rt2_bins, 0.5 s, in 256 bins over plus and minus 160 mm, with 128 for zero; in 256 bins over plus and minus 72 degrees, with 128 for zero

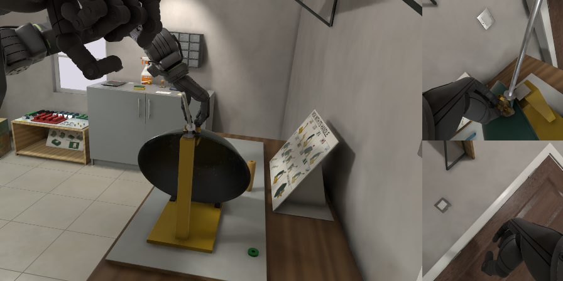R 602 -279 509, 64 0 -77, 77 0 64, 11, tips 14 23 91, 14 56 92, 5 36 62, -8 34 55, -17 33 50. L 565 215 315, -1 1 -100, -100 -4 1, 2, tips 12 -32 104, 18 -50 105, 4 -44 104, -10 -42 102, -23 -44 92. Base. Camera 701 -531 538, -11 94 -33, 99 15 8

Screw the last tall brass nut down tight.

0 128 128 128 128 128 128 221 128 128 128 128 128 128 128 128 128 128 128 128 128 128 128 128 129 128 128 128 111 255 128 130 129 128 128 128 128 128 128 128 128 128 128 128 128 128 128 128
